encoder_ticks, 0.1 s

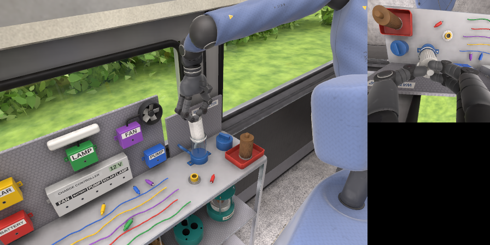R joints 153 21 -120 112 -66 52 86, 595 -42 205, 0 0 -100, -1 100 0, 3, tips 0 -15 158, 15 7 159, -15 14 161. Torso joints 356. Camera -15 420 676, 70 -47 -54, -59 -80 -7
3786,2291,687,3321,1300,2639,3024,3,0,-15,158,15,7,159,-15,14,161,356

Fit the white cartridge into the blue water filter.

3784,2293,688,3325,1301,2636,3026,0,0,-9,155,15,6,158,-15,3,154,356
